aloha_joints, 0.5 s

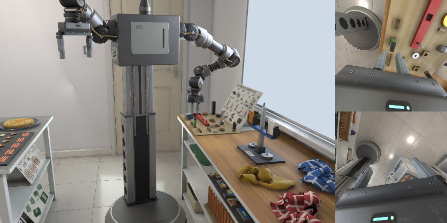R joints -28 138 27 110 -64 34 113, 459 -420 558, 0 0 -100, 48 -88 0, 110. L joints -4 69 -123 126 55 -47 45, -50 389 120, 0 0 -100, 23 97 0, 26. Torso joints 930. Base. Camera 1603 -534 629, -89 38 -26, 40 92 0
[-0.071, 1.198, -2.145, 2.193, 0.960, -0.813, 0.778, 0.24, -0.492, 2.404, 0.475, 1.923, -1.115, 0.595, 1.970, 1.00, 0.930, 0.000, 0.000, 0.000]

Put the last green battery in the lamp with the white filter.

[-0.084, 1.194, -2.148, 2.159, 0.957, -0.787, 0.801, 0.24, -0.491, 2.404, 0.475, 1.924, -1.115, 0.595, 1.971, 1.00, 0.930, 0.000, 0.000, 0.000]
